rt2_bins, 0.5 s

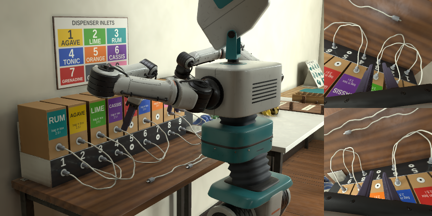R 463 -101 1059, 39 -12 -92, 29 96 0, 30. L 405 240 1058, 45 3 -89, -53 82 -24, 30. Base. Camera -772 1247 1451, 68 -70 -21, -72 -70 -1

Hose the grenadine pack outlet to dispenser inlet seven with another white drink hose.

0 98 93 126 128 127 65 206 97 127 126 146 138 197 206 128 128 128
